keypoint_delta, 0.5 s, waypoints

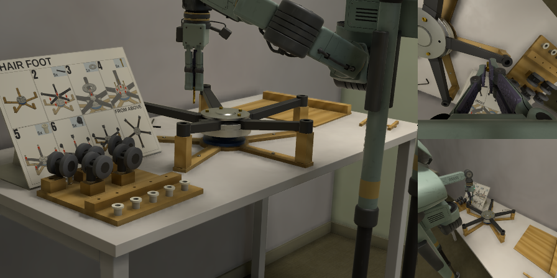R -26 307 1644, -1 100 -1, -15 -1 -99, 6. Base. Camera 513, 1 26 96, 100 -3 0

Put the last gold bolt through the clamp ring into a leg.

R555539619505500497497500508 B500500500
